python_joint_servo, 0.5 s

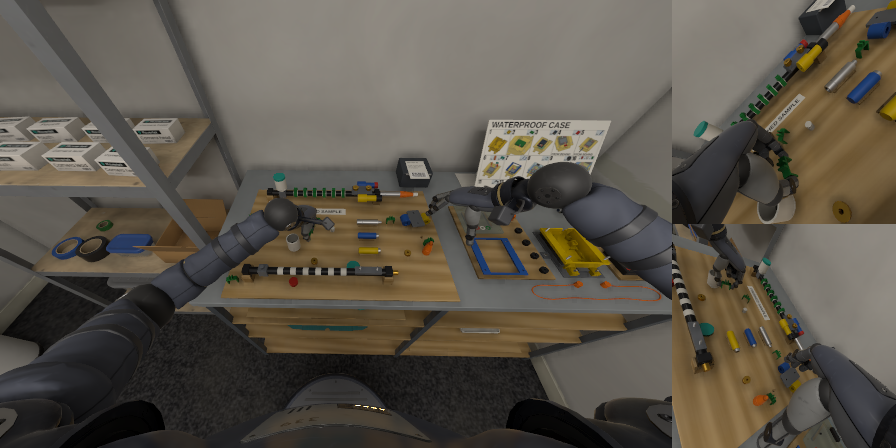R joints 38 71 -35 119 75 -64 6, 481 -283 201, 0 0 -100, 83 56 0, 96, tips 15 -12 123, 21 106 124, 4 106 125, -13 107 122, -28 104 102. L joints 41 27 -54 102 24 -76 42, 561 81 70, 0 0 -100, -97 23 0, 13, tips 15 -26 124, 15 -66 125, 6 -43 68, -10 -40 60, -21 -40 54. Torso joints 784. Base. Head 0 50. Camera 128 -1 631, 64 0 -77, 0 -100 0
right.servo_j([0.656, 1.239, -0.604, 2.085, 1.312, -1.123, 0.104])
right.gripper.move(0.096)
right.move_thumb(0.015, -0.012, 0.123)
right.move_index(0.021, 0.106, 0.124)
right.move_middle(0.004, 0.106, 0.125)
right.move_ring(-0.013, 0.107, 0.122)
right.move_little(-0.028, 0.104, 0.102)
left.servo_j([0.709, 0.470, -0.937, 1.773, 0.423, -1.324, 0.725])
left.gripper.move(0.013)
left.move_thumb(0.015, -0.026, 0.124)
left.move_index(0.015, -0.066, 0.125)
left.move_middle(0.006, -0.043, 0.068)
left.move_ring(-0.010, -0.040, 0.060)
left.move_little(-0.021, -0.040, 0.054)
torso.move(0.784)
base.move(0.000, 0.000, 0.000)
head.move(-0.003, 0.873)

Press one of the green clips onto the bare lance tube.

right.servo_j([0.656, 1.238, -0.604, 2.085, 1.312, -1.123, 0.104])
left.servo_j([0.561, 0.668, -0.885, 2.157, 0.361, -1.517, 0.943])
left.gripper.move(0.000)
left.move_thumb(0.016, -0.038, 0.122)
left.move_index(0.016, -0.055, 0.122)
left.move_middle(0.006, -0.044, 0.064)
left.move_ring(-0.010, -0.041, 0.058)
left.move_little(-0.021, -0.040, 0.052)
head.move(0.000, 0.873)
